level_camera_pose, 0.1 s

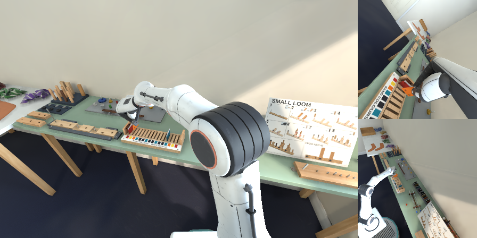R -260 508 623, 0 92 38, -96 -11 27, 0, tips 21 57 176, 23 76 178, 9 64 90, -14 60 79, -31 59 72. Camera 643, 0 62 78, 100 0 0
R435627406500592538404489527000t500500500i500500500m500500500r500500500l500500500

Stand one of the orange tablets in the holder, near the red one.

R435632406499592539405488527000t502508498i502492497m500499500l501500500
